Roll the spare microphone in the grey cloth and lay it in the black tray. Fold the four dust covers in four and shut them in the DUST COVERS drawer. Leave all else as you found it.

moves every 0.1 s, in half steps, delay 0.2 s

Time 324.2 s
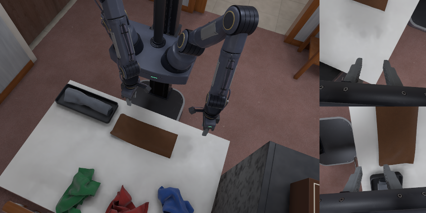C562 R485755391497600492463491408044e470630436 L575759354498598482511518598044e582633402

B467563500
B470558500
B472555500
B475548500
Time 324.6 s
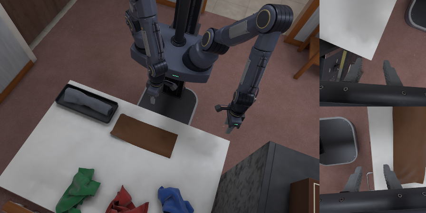C562 R513755394497600492463491408044e498630438 L603759357498598482511518598044e610633405

B478541500
B483532500
B488522500
B494512500
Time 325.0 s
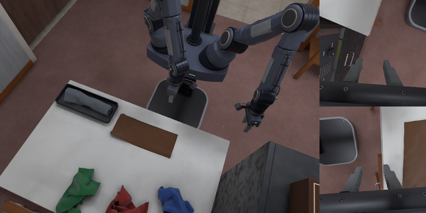C562 R533754397497600492463491408044e517630441 L623759360498598482511518598044e629633407

hold
hold
hold
hold
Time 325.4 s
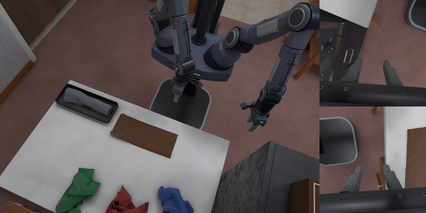C562 R535755397497600492463491408044e520630441 L625759360498598482511518598044e633633407

hold
hold
hold
R456500519496500501497 L479494502504492500503
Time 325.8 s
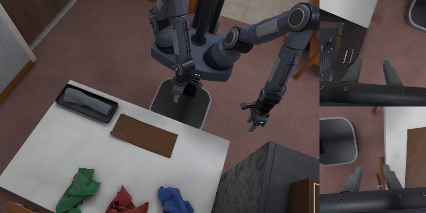C562 R536755397497600492463491408044e521630441 L626759360498598482511518598044e633633407

R415502536493500503500 L460490501509484501505
R393506544491500504500 L446486500509482501500
R397508543491500504500 L444488500508482499507
R405510542491500504500 L445490498509480501500
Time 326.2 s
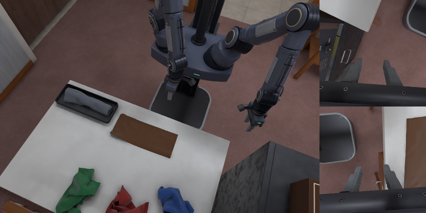C562 R522755402496599487463487408041e514628445 L619758359499599487503513599049e629632406

R407512543491500506496 L445492496511480500500
R411516541491500506500 L442492495511480500500
R414518543491500506500 L438494496511482500504
R417520541491500504500 L438494494509482501500
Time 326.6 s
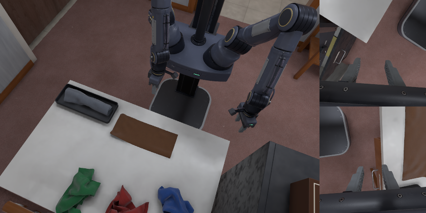C562 R503758410493598481464480409037e508627447 L608756358500600494489506599051e622632403

R421522540491500504500 L438496494509480501500
R422528542485500506500 L434498491505476502500
R421536544478500509497e498550419 L431500488503472501500
R422544548475502512500e479584392 L430500487500470500500
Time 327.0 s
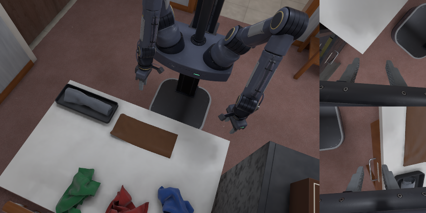C562 R486763418490596474465472411037e504630442 L595756357500600500474500597055e614634399

R422554552473502513500e436620381 L427502484500470500500
R429560549472500511500e400648393 L426502482500470500500
R438564546472500511500e376668420 L426502482500470500500
R456564535472500511500 L427502484498470501500
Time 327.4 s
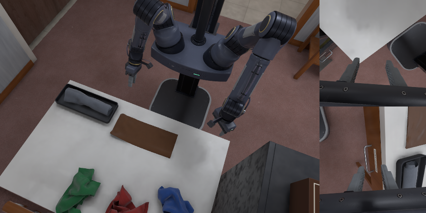C562 R471774428483589457467454418034e492652420 L580756353501600500454500589055e604636395

R470562522472500511500 L428502487498470501500
R487560510478500509500 L432502490501472502500
R496560500485500506500 L435502489501476502500
R499562492487500505500 L435504489500476500500
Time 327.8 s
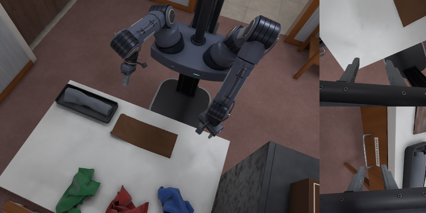C562 R464787433477579443471438427034e471684414 L565757350500600500436500577055e593639394

R497562488489500504500 L436504491498476501500
R494562485489500504500 L436502495498476501500
R493556483491500504500 L443502497500478500500
R497536488494500502500 L464502497500486500500
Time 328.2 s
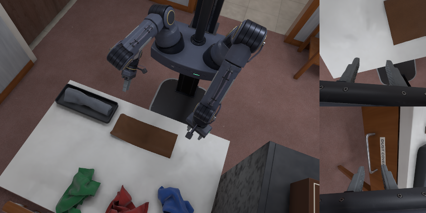C562 R463800431475573436473431432034e467702415 L551758348500600500424500565055e583643393

L488500498
hold
hold
hold
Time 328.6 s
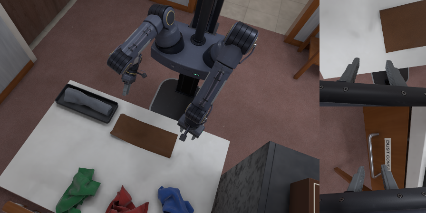C562 R462805429474571435474430434034e466707415 L547758347500600500420500560055e579645393

R501500502
hold
L504498500
hold
L504500500
hold
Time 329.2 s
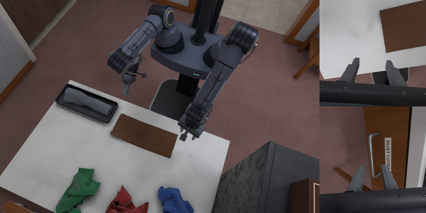C562 R462805429474571435474430434034e466707415 L547758347500600500420500560055e579644393

hold
R496510491
R492522480
R492530473
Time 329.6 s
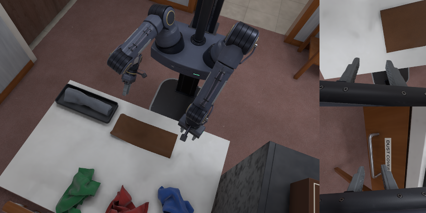C562 R462806429474571435474430434034e466707415 L547758347500600500420500560055e579645393

R491530471500500500497
R490528474
R490528474
R490530474
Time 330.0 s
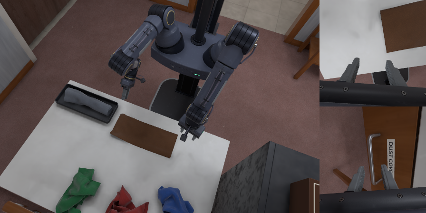C562 R460812423474571435474430434034e468709414 L547758347500600500420500560055e579645393

R490528476
R494516485500500500496
hold
hold
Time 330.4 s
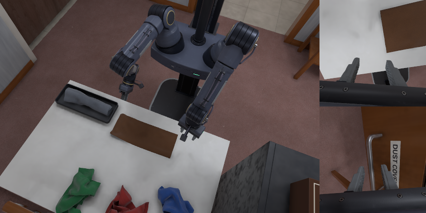C562 R458818418474571434474430434030e469711414 L547758347500600500420500560055e579645393

R503498501500500500470
hold
hold
hold
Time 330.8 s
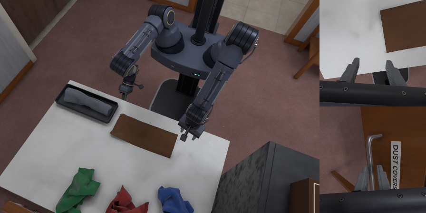C562 R458818418474571435473430434010e469711414 L547758347500600500420500560055e579645393

R499496498
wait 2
R503496507
R507496517
R510496526
R511496528
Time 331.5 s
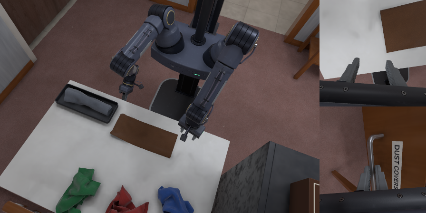C562 R458818419474571435474430434010e468712414 L547758347500600500420500560055e579645393

R511496528
R510496526
R507496519
hold
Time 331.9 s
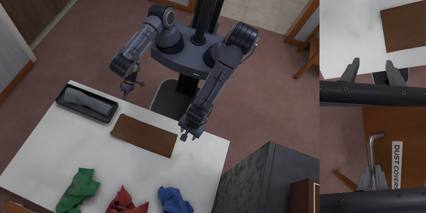C562 R460818423474571434474430434010e467715415 L547758347500600500420500560055e579644393

hold
hold
R510496524 L468500506500494500500
R518496545 L436500512500490500500
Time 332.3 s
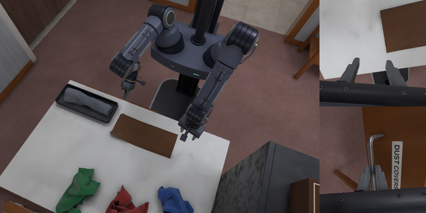C562 R461818425474571434474430434010e467716415 L547758347500600500420500560055e579644393

R523496558 L417502518500488500500
R522496556 L423504517500488500500
R522496556 L426506514498488501500
R522496556 L432506514498488501500
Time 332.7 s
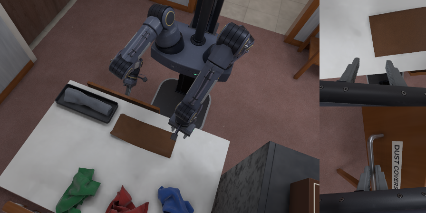C562 R464818434474571434474429434010e466722418 L532759350501600500416500554055e570648395

R523496558 L434506513501488502500
R522496556e479538534 L441506513501488502500
R522496556e464532546 L444506511500490500500
R521496558e457530555 L445508513500492500500
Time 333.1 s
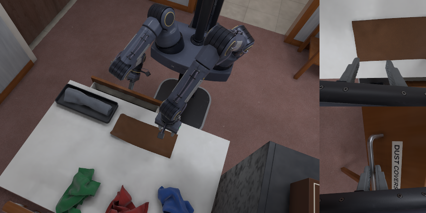C562 R469818444474571434474429434010e463731424 L519761352500600500411500546055e561653397

R522496560e458532562 L447510512498494501500
R521496558e461530565 L451512513499494503500
R521496558e462528568 L453512512501494502500
R521496558e465526570 L456512509500494500500
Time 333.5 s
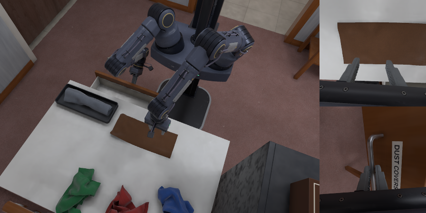C562 R473818455475571434474429434010e455738435 L507763354500600500409500542055e554659399

R521496558e470528572 L461514509500494500500
R522496560e472526576 L461516509498494501500
R522496560e474524577 L465516509500494500500
R519496555e479520573 L471514507
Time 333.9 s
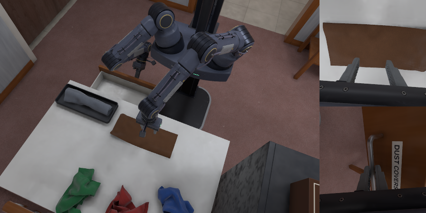C562 R478818466475571434474429434010e449744450 L498766356501600500407500538055e549666400

R512496536e487510548 L483510505501498502500
Re494502522 L495504504499498503500
R498496505
hold
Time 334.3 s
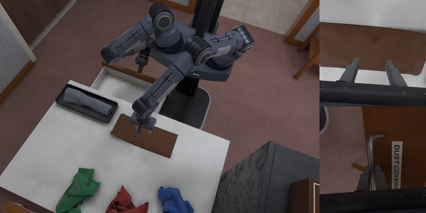C562 R480818473475571434474430434010e447747459 L494768357500600500406500535055e546670400

R497496503499502503510
R497496503499502503505
hold
hold
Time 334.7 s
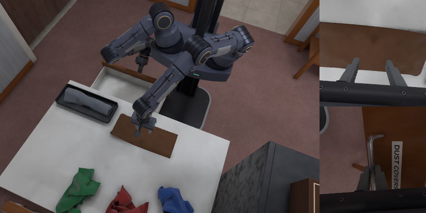C562 R480818473474571434474429434010e447747460 L494769357500600500406500535055e546669400

R503498501500500500510
hold
hold
hold
hold
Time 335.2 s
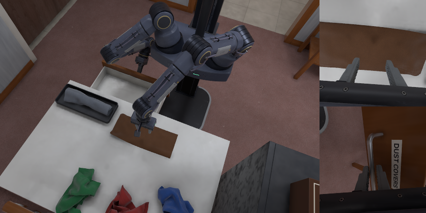C562 R480818474474571434474429434015e446747460 L494769357500600500406500535055e546669400

hold
R501496504
R506488515e491496521
R510478526e483492543
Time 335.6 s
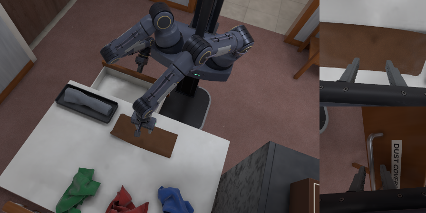C562 R480818474474571434474429434030e446747460 L494769357500600500406500535055e546669400

R513466534e476488554
R513458534502500499500e474480553
R501452525509500496500e468454532
R485450517517500493500e461422509
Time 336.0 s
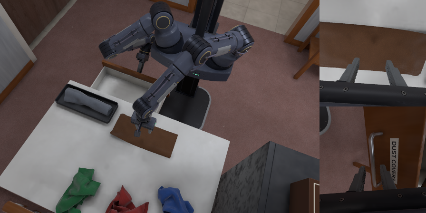C562 R482812480474571435474430434030e442745470 L494769357500600500406500535055e546669400

R464446516520500492500e451386496 L502498499
R450444522522500491500e459370477
R439438526522500491500
R434434524522500491500
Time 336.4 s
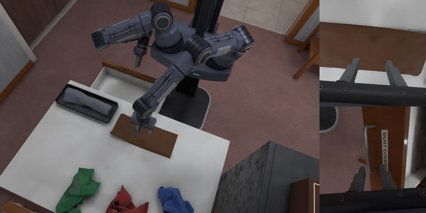C562 R476801484478581445470441425030e433724470 L494769357500600500406500535055e546670400

R435436521522500491500
R436436519522500491500
R440438511522504489500e543386412 L503500501
R440438500522510489500e560392408 L503504501
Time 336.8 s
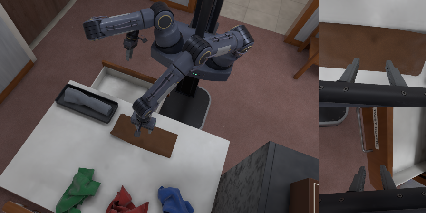C562 R462788488484590459467456417030e435697456 L494769357500600500406500535055e546669400

R437438486522512489500e578392403 L503510501
R432438475522512489500e594400405 L503512501
R430438463523512489500e608418408 L503516501
R432440458523514489500e607442417 L502516499
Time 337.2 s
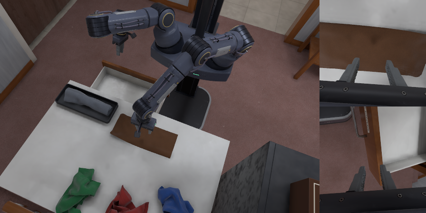C562 R449775486489596474458472414030e449676437 L494771357500600500406500535055e546671400

R433440451522514491500e602464426 L502518499
R438444451520514492500e587486438 L503516501
R444448451516518492500e566498455 L503514503
R447450452510522494500e548502468 L503512501
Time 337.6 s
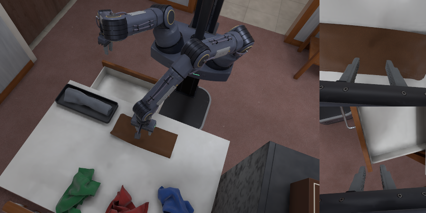C562 R435763477494599490449488415030e469667422 L494774357500600500406500535055e545673399

R450452449505524496500e534504478 L503512501
R451454446503526497500e526506483 L503512501
R453456446503526497500e520508486 L504510500
R454458443503524497500e514514486 L503510501
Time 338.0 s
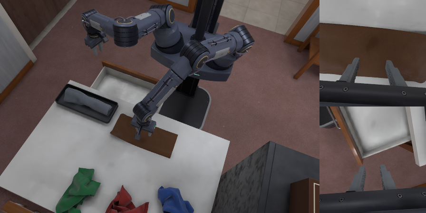C562 R424754466497600496435495424030e478667417 L494777357500600500406500535055e544675399

R456460438505524496500 L503510501
R462464442505524496500 L503508501
R478476461 L503504501
R492490486500506500500
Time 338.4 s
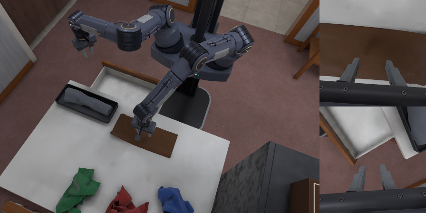C562 R414746454500600500423500436030e480670414 L494779357500600500406500535055e544676398

hold
hold
hold
hold
R505498502
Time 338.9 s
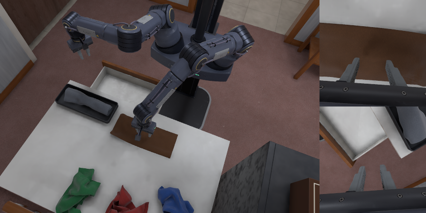C562 R413745452500600500422500438030e480670414 L494780357500600500406500535055e544676398

R507496502
hold
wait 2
L503514501
L501530502
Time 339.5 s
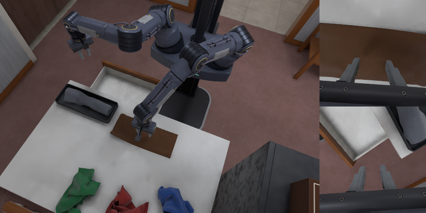C562 R414745452500600500422500438030e481670414 L494780357500600500406500535055e544676398

L501534502
L501524502
L503516501
L503510501
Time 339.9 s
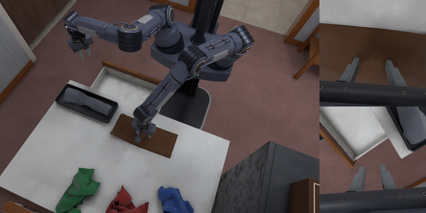C562 R414745452500600500422500438030e481670414 L494786357500600500406500535055e543681398

hold
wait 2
L503502501500500500494
hold
L503502501500500500494
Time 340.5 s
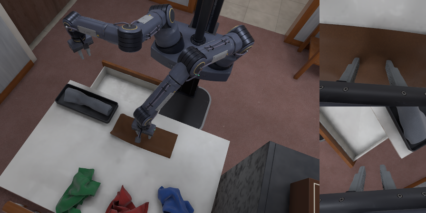C562 R414745452500600500422500438030e481670414 L494787357500600500406500535055e543682398

hold
hold
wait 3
L504502500500500500495
hold
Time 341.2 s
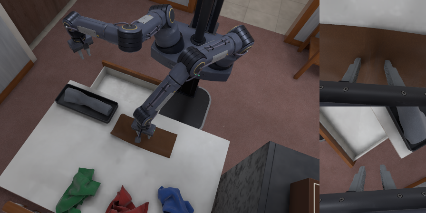C562 R414745452500600500422500438030e481670414 L494787357500600500406500535049e543682398

L503502501500500500495
hold
L503502503500500500495
hold
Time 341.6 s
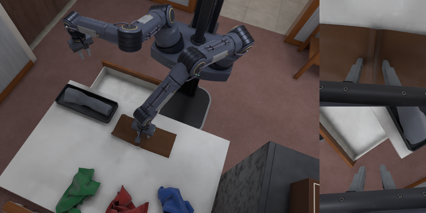C562 R414745452500600500422500438030e481670414 L494787357500600500406500535040e543682397

L505502502500500500494
hold
hold
L503502501500500500495
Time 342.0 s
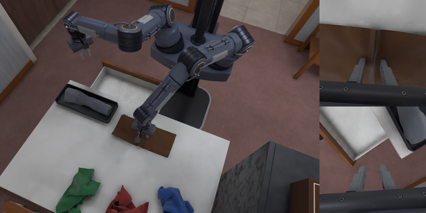C562 R414745452500600500422500438030e481670414 L494787357500600500406500535030e543682398

hold
L503502501500500500495
hold
L505502502500500500495
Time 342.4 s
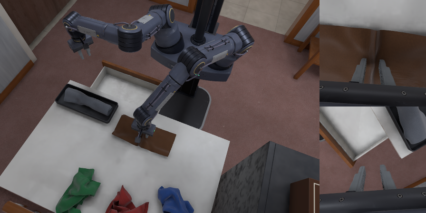C562 R414745452500600500422500438030e481670414 L494787357500600500406500535021e543682398

hold
hold
hold
L503502501500500500494
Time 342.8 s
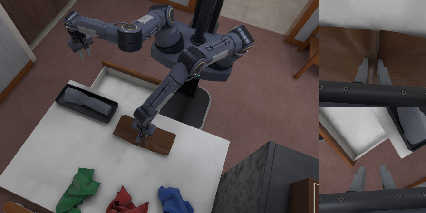C562 R414745452500600500422500438030e481670414 L494787357500600500406500535017e543681398

hold
hold
hold
L505502502500500500495
hold
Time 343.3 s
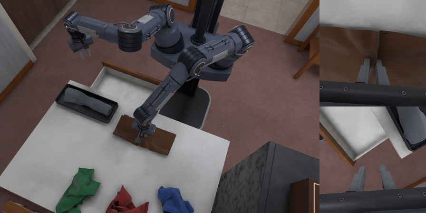C562 R414745452500600500422500438030e481670414 L494787357500600500406500535012e543682398

L503502501500500500504
hold
L503502503502500499495
hold
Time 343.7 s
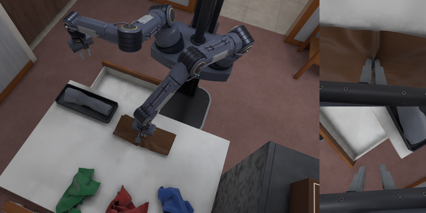C562 R414745452500600500422500438030e481670414 L494787357500600500406500535004e543682398

L504502500500500500500
hold
hold
hold
